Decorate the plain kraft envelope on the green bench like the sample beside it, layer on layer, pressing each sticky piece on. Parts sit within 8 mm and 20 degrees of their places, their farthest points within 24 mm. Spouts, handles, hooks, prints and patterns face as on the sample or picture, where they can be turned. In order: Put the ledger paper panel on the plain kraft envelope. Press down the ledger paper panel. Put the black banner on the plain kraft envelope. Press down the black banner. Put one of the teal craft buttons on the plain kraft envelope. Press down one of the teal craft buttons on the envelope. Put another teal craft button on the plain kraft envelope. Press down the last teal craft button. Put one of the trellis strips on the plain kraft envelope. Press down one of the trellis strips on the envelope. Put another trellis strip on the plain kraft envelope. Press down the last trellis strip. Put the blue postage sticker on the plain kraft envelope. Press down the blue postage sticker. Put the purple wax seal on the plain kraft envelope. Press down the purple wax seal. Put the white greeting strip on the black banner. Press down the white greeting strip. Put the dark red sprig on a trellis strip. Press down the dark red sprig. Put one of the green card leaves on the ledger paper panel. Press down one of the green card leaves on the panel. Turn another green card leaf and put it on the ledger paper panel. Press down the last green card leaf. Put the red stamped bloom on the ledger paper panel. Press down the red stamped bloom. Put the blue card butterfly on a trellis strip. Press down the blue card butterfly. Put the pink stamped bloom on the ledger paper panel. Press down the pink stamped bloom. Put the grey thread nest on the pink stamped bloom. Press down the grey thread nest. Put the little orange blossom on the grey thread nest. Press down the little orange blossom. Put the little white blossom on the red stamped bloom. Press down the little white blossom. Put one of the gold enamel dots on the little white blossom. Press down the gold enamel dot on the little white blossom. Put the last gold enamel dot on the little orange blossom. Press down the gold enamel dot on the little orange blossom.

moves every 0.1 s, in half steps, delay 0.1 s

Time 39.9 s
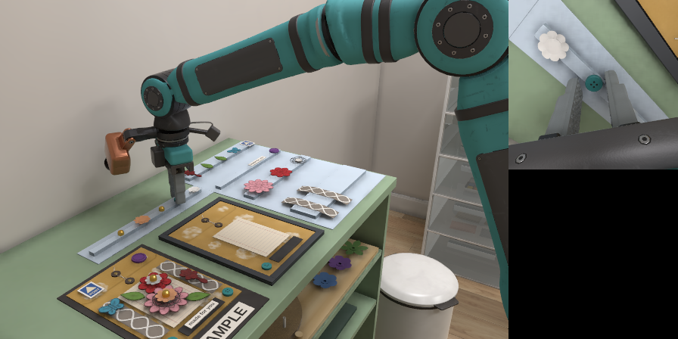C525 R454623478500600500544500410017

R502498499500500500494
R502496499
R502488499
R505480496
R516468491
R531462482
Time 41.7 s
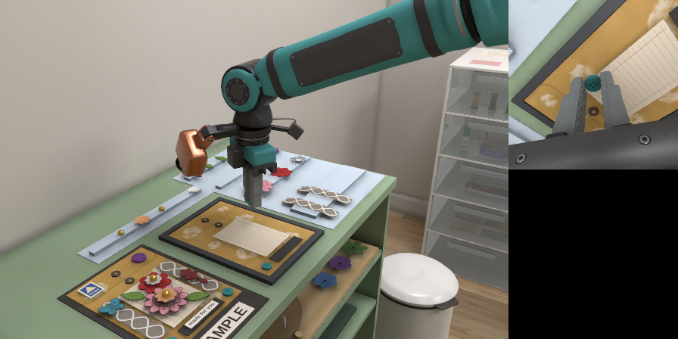C525 R496614456499600500544500410017

R595512450
R581518458
R562524466
R547528476
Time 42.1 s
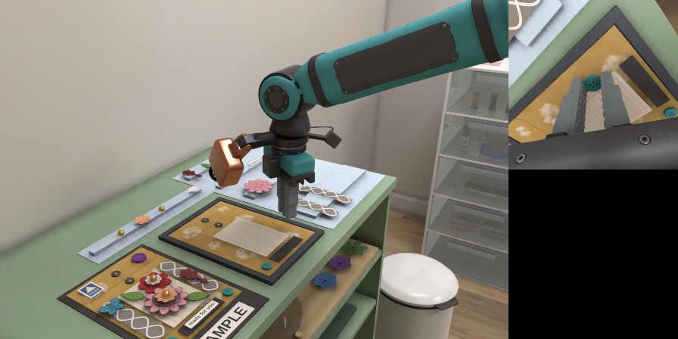C525 R513616447500600500544500410017

R531526485
R518522491
R511518494
R505518496
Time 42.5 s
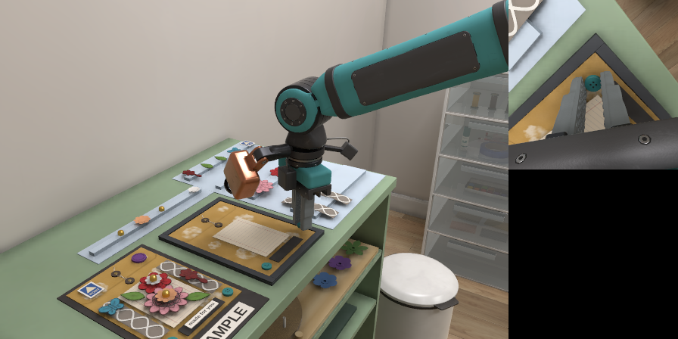C525 R518620445500600500544500410017

R503516498
R502512499
hold
hold
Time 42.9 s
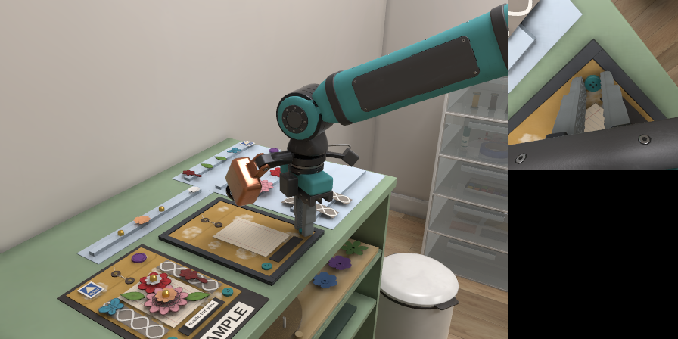C525 R518623445500600500544500410017

hold
hold
R500498500500500500510
R500498500500500500506
hold
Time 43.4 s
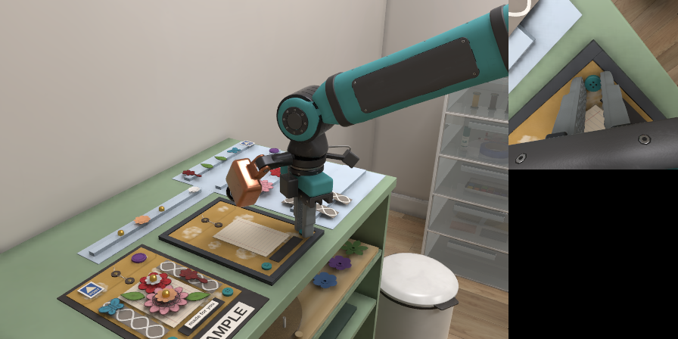C525 R518624445500600500544500410026

R502498499
R502494499
R502488499
R502486499
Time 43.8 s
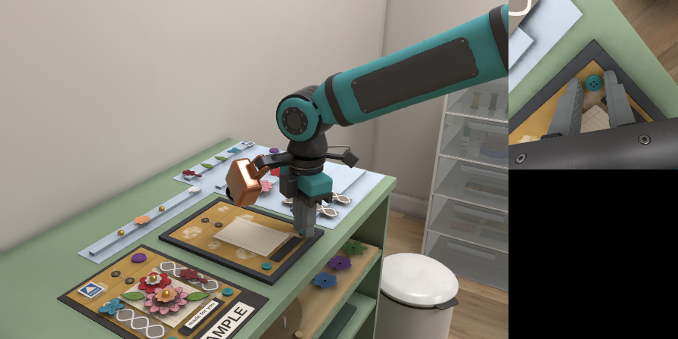C525 R518624445500600499544500410023

R502488499
hold
hold
hold
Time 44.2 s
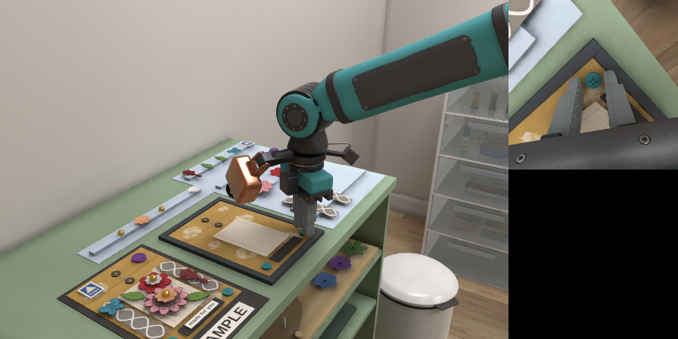C525 R518622445500600499544500410023

R502498499500500500485
hold
hold
hold
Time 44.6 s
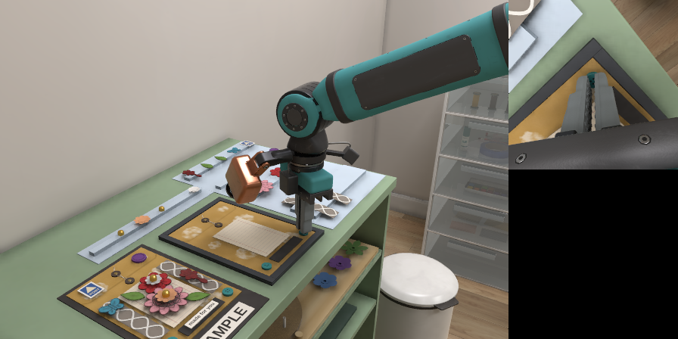C525 R518622445500600499544500410006

hold
R502502499
R502508499
R500510500
R500510500
hold
